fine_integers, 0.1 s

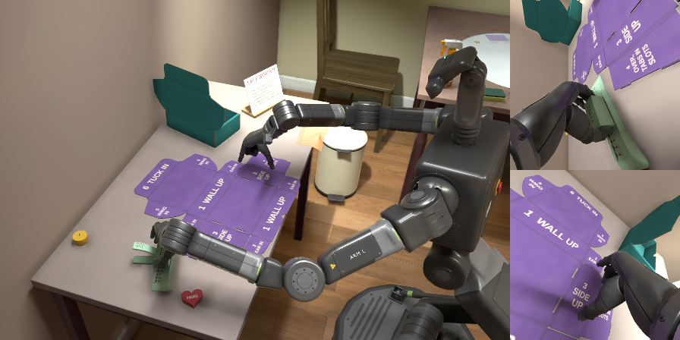R 628 77 854, -7 -1 -100, 98 17 -7, 71, tips 15 -12 123, 15 104 124, 6 43 74, -10 40 66, -21 39 59. L 631 530 836, 36 23 -90, -53 85 0, 64, tips 15 -8 124, 21 -87 125, 4 -87 125, -12 -82 122, -28 -82 109. Base. Camera -39 1136 1861, 41 -65 -64, -84 -55 2
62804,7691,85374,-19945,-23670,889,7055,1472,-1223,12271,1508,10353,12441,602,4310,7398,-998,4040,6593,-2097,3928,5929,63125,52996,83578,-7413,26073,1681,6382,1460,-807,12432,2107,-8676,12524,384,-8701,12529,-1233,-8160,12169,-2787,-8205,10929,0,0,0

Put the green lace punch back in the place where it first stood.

62805,7676,85384,-19949,-23671,883,7079,1476,-1276,12355,1505,10567,12413,595,4310,7446,-1001,4039,6602,-2142,3937,5849,63127,52956,83684,-7406,26071,1692,5885,1470,-851,12432,2115,-8631,12524,372,-8708,12513,-1178,-8214,12170,-2788,-8209,10927,1,0,-1
